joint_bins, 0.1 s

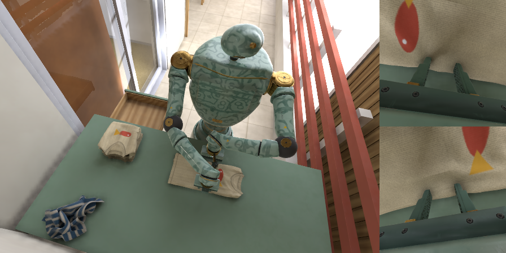R joints 75 -2 -73 55 101 -113 -90, 537 16 817, -10 0 -100, -2 100 0, 46. L joints 91 13 -108 107 96 -90 126, 401 12 816, 10 1 -99, 2 -100 -1, 46. Torso joints 286. Base. Camera 886 -24 1811, -57 -10 -82, -25 97 5

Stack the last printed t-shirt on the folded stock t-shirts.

128 128 128 127 128 128 128 107 128 128 128 128 128 128 128 107 128 128 128 128
